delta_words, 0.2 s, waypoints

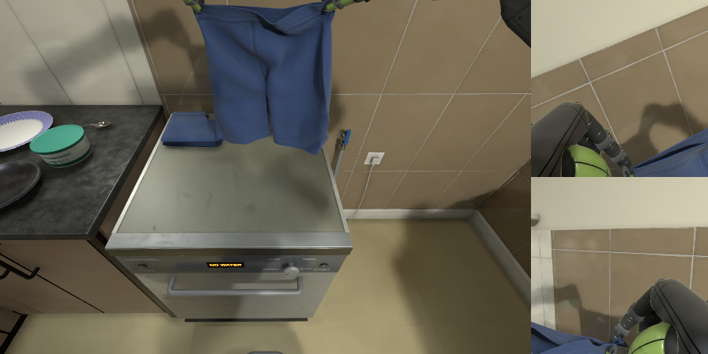R 112 85 511, -73 62 28, -8 -49 87, 0, tips 14 38 123, 17 52 124, 7 45 63, -10 43 56, -22 42 51. L -119 84 509, 37 81 46, -7 52 -85, 0, tips 14 -38 125, 17 -50 125, 6 -45 63, -10 -43 56, -22 -42 51. Base. Head 0 46. Camera 529, 0 72 69, 100 0 0

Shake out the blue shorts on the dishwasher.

R right 1 down 13 near 15 tipaway 0t506536481i507468480m500500500r500500500l500500500 L right 1 down 12 near 14 tipaway 1 tipright 1t506460478i508537476m500500500r500500500l501501501
